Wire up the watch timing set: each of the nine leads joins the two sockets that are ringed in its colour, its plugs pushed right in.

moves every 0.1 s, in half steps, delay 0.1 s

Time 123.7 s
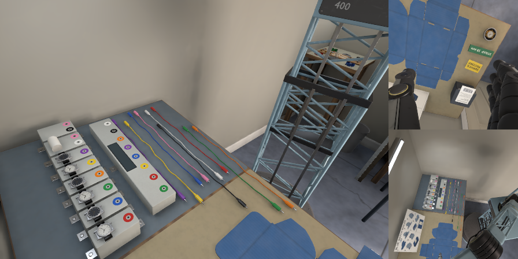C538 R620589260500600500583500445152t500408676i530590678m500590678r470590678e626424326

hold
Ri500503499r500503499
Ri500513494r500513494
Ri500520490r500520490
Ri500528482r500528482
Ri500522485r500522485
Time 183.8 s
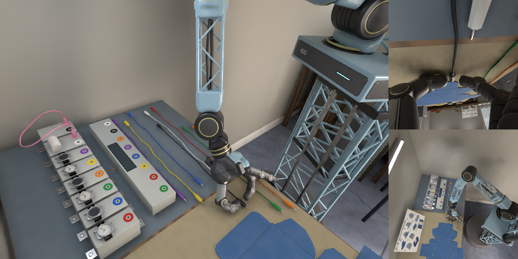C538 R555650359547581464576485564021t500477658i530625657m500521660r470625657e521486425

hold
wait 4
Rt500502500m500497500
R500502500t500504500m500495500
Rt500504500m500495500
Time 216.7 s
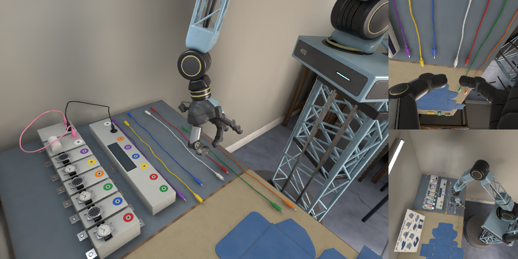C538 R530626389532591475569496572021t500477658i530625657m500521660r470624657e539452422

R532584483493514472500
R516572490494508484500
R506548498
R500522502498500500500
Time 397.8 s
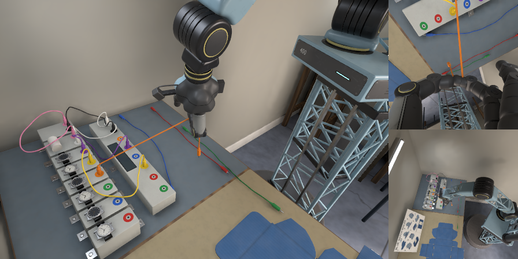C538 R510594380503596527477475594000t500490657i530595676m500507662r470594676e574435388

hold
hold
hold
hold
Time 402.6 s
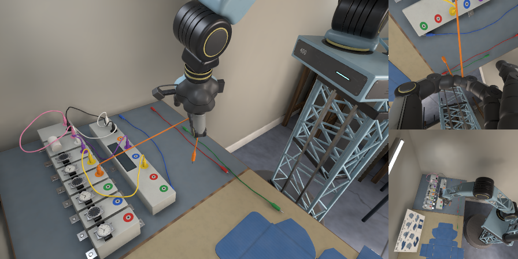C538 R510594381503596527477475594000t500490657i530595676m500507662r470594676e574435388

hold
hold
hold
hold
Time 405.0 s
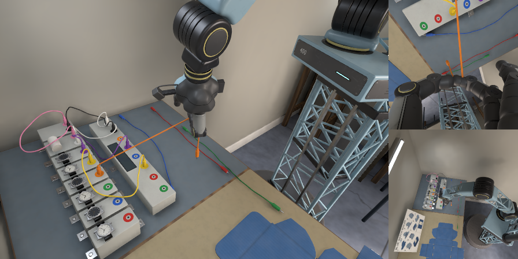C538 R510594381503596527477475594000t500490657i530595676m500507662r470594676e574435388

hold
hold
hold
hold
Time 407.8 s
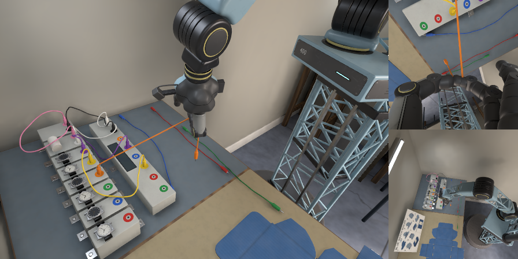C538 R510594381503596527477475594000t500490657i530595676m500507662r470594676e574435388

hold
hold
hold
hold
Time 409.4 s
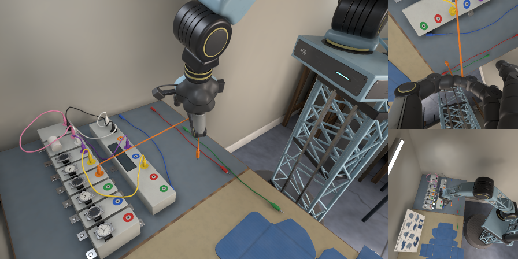C538 R510594381503596527477475594000t500490657i530595676m500507662r470594676e574435388

R508528504502504490500
R508544506502506482500
R508550506505508476500
R506552506505508470500
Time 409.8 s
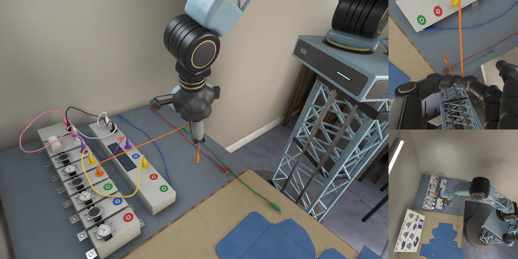C538 R512600381513595528477475594000t500490657i530595676m500507662r470594676e568440388

R502556504505506468500e424572508
R498556506503506468500e424580510
R494558506503506470500e428586506
R490560502503506478500
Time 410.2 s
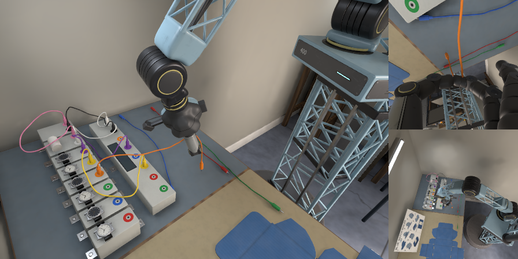C538 R512612382535589530476477594000t500490657i530595676m500507662r470594676e553455388

R486560498502504486500
R482558498
R480556499
R480552499
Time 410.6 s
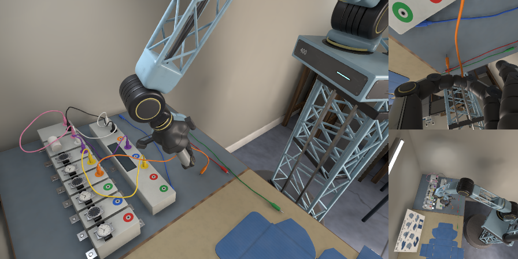C538 R509624382544584531476478594000t500490657i530595676m500507662r470594676e543471387

R482546498
R488532498
R492520498
R496508500
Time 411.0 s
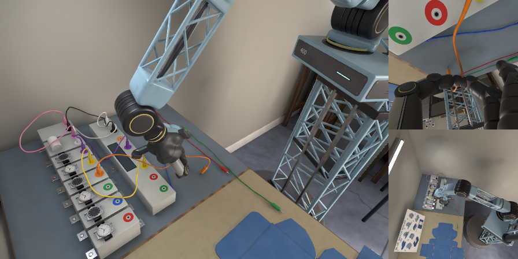C538 R506633381544584531476478595000t500490657i530595676m500507662r470594676e539480386

hold
hold
R500500500
hold
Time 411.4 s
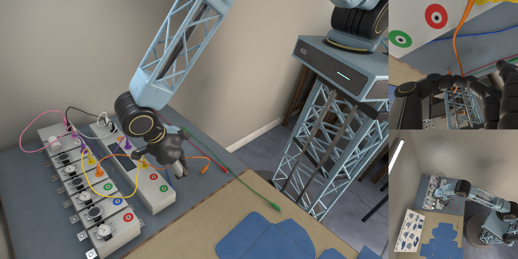C538 R506634381543585531476478595000t500490657i530595676m500507662r470594676e539481385

hold
hold
hold
hold
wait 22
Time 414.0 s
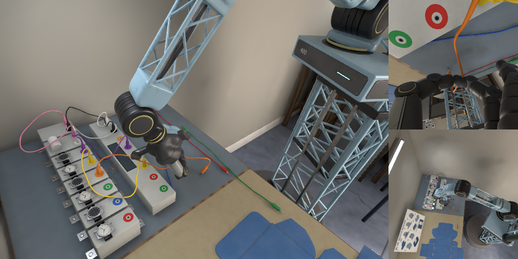C538 R506634381543585531476478595000t500490657i530595676m500507662r470594676e539481385

hold
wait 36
R494496500500500502500
R484492496500498504500
R472488493500496508500
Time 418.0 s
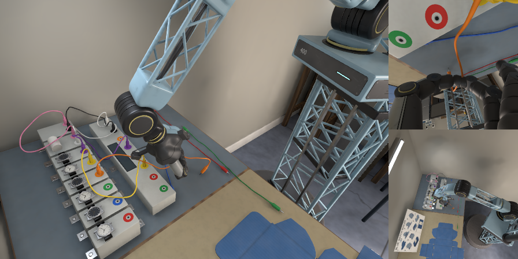C538 R505633381543585531476478595000t500490657i530595676m500507662r470594676e539481385

R464488491500496512500
R458490491502496516500
R458494489502496516500
R462500489502496514500
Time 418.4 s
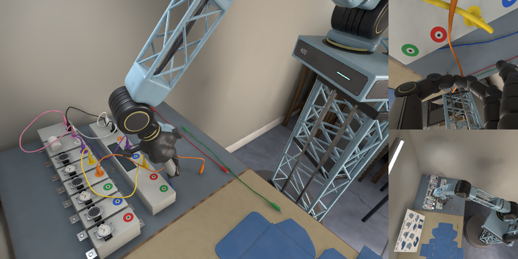C538 R498631380535588532476476594000t500490657i530595676m500507662r470594676e541480384

R466504491500496512500
R474504495500498508500
R484502498500498504500
hold
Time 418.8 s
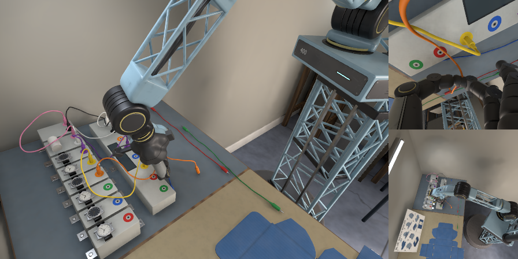C538 R491632378528590533475473593000t500490657i530595676m500507662r470594676e542481382

hold
R500500500500500502500
hold
hold
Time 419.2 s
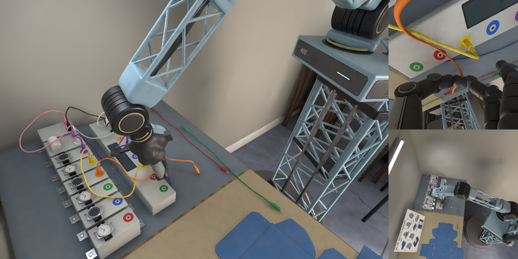C538 R490632378527590533475473593000t500490657i530595676m500507662r470594676e542481381

hold
hold
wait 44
R504502500i500501500r500501500
R506504502t500499499i500509496m500497496r500510495
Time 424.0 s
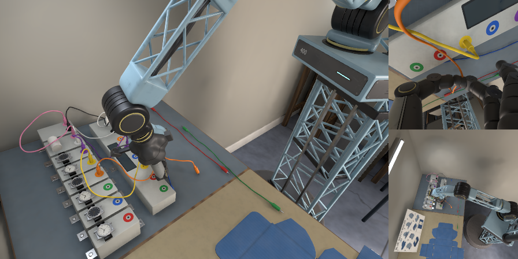C538 R490632378526591533475473593000t500490657i530595676m500507662r470594676e542481381

R508504502t500490501i500520489m500509498r500520489
R508502502t500486501m500516499r500522486
R508502502t500487501i500516489m500515500r500516489
R508502502i500514489r500514489
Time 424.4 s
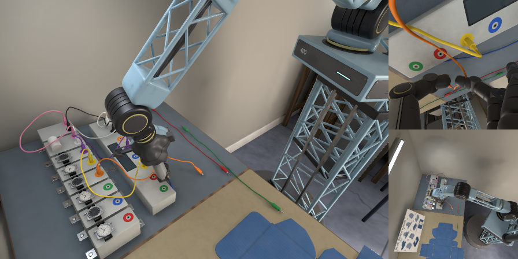C538 R492633378526591533475473593013t500481658i530612667m500517660r470614665e542481381

R506504502r500509493
R506504502
hold
hold
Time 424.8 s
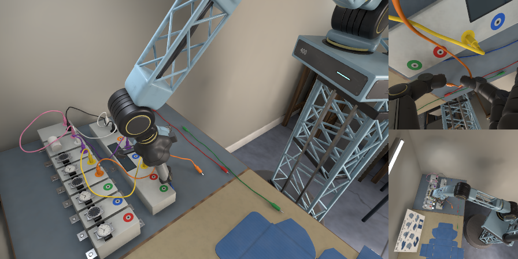C538 R493634378526591533475473593025t500475658i530624658m500523660r470625657e543481381

hold
hold
R502490506500502500500
R504480512498506502500
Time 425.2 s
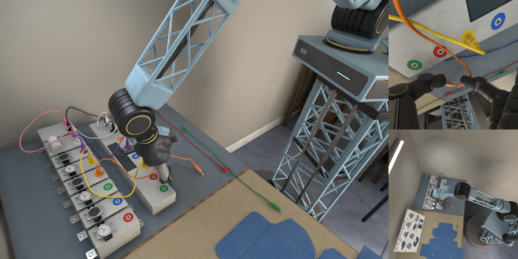C538 R493633378526591533475473593025t500475658i530624657m500523660r470625657e543480381

R504474516492516508500
R503474520488526514500
R503474520486532516500e503438546
R503476520484532516500
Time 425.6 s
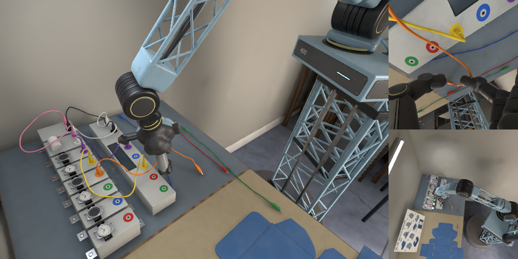C538 R494628382524594524490477597025t500475658i530624657m500523660r470625657e544473385

R503478520484532516500
R505480522486532516500
R505482520486532516500
R505486522484532516500
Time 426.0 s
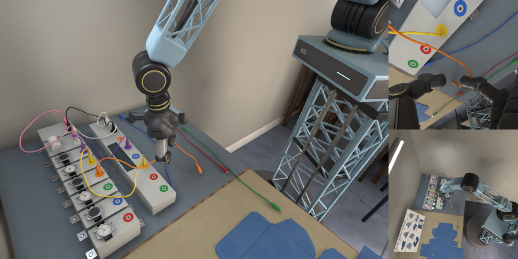C538 R494624385516598509515488598025t500475658i530624657m500523660r470625657e545461394

R505488522484530516500
R505488524486530516500
R505488522486532518500
R505492522486532518500
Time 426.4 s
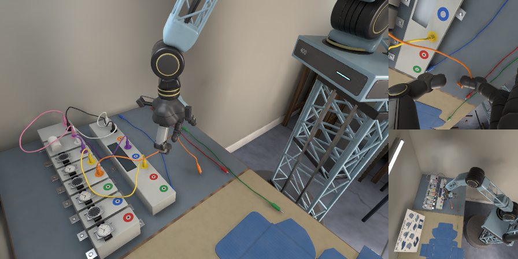C538 R495622390505600496537502593025t500475658i530624657m500523660r470625657e546452404

R505494526484530516500
R505496524484530516500
R505498524486530514500
R507498522486528514500
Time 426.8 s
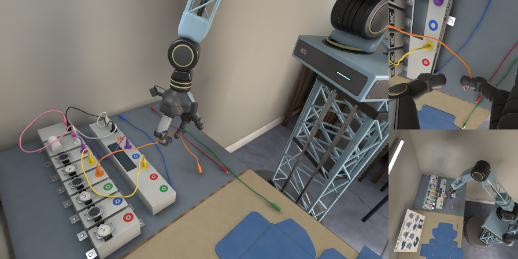C538 R496621394491599486556517581025t500475658i530624657m500523660r470625657e544446418

R505498520488526514500
R505500524488524514500
R505502522488524512500
R505502524488524512500e479518609
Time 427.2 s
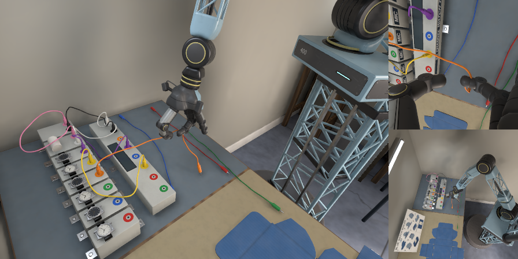C538 R497620399478596480568529567025t500475658i530624657m500523660r470625657e541445437

R505500524488524512500e483522602
R506500518490518510500e486522584
R504500514492512508500e490516558
Rm500502500e495510530
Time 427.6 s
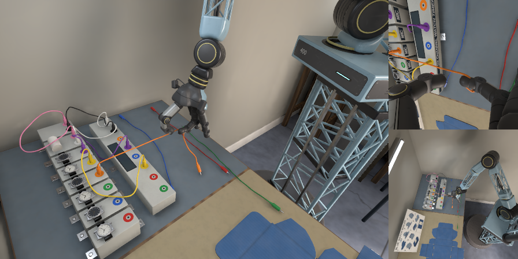C538 R497620403468592477575539554024t500475658i530624657m500522660r470625657e537449456

hold
Rm500503500
Rm500504500
hold
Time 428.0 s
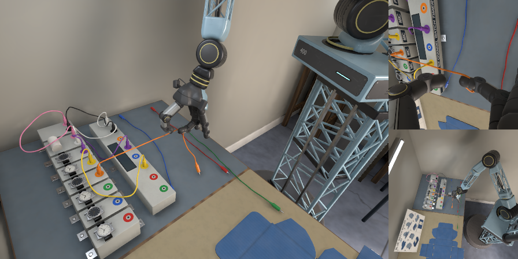C538 R497620403466591477575541552024t500474658i530624657m500521659r470625657e537450460

R504502502m500504501
R508502504m500505501
R510502506
R514500508
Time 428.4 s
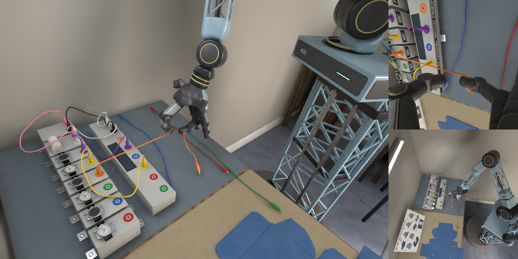C538 R498620404466591477575541552024t500474658i530624657m500522659r470625657e537450461

R516502510m500506502
R516502510
R516502510m500508502
R518500512m500510502
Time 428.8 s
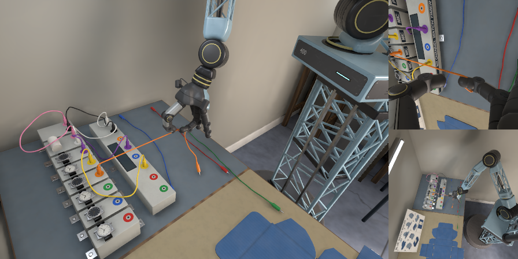C538 R499620405466591476575541552021t500474658i530624657m500519659r470625657e537450463

R520500513
R522500513m500513503
R500500498m500515503
Rm500517503
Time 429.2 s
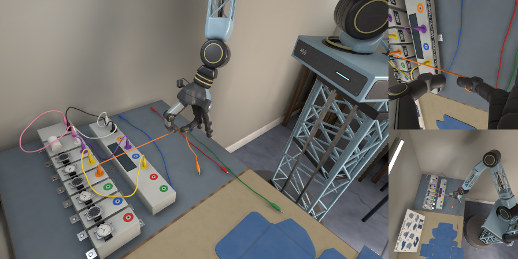C538 R500621405466591476574541553019t500474658i530624657m500517659r470625657e537450464

Rm500517503
Rm500514502
hold
Rm500514502
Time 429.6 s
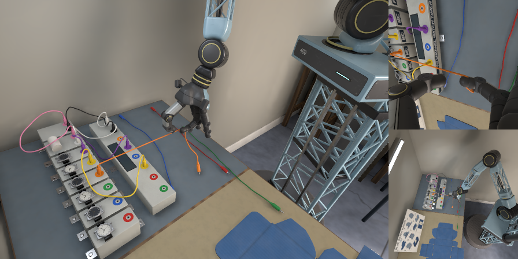C538 R499620404466591476575541552024t500475658i530624657m500522660r470625657e537450463

R510500506
hold
hold
Rm500513501
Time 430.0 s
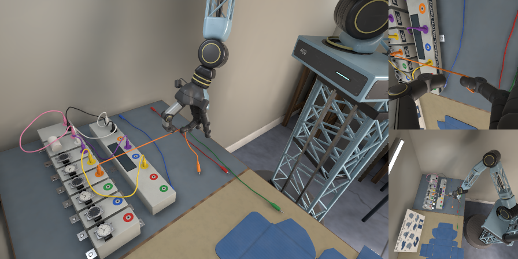C538 R499620405466591476574541552025t500474658i530624657m500523660r470625657e537450463

R504500500
R480500485500500496500
R457498469
R441496458502500498500
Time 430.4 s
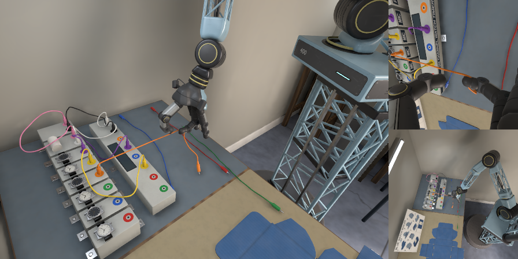C538 R496620403467591476575541552033t500474658i530624657m500530661r470625657e536450461

R443496457m500498500
R465496471m500491499
R486498490m500489499
hold
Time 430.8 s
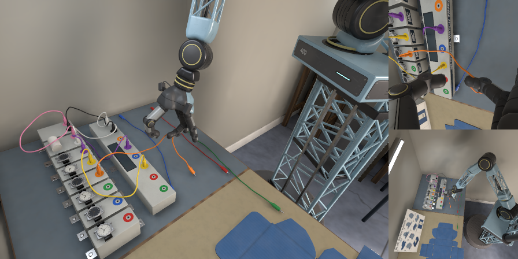C538 R486620396468592477575540553032t500474658i530624657m500530661r470625657e536450449

hold
hold
hold
hold
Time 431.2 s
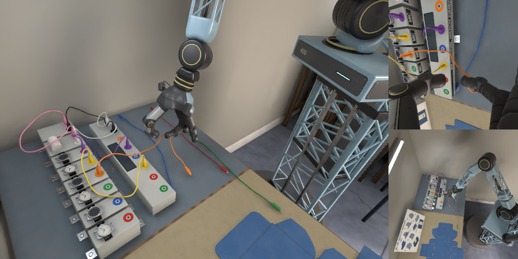C538 R486620396468592477575540553027t500475658i530624657m500524660r470625657e536450448

Rm500498501
Rm500504502
Rm500505502
Rm500505502
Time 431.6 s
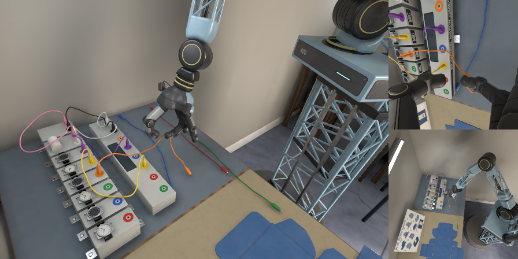C538 R486620396468592477575540553027t500475658i530624657m500525662r470625657e536450449

Rm500505502
Rm500505502
hold
Rm500503502
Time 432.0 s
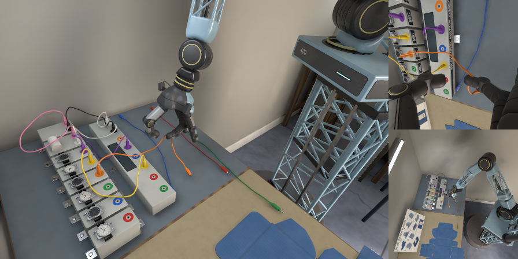C538 R486620396468592477575540553034t500475658i530624657m500532664r470625657e536450449

Rm500502501
Rm500502501
Rm500502501
hold
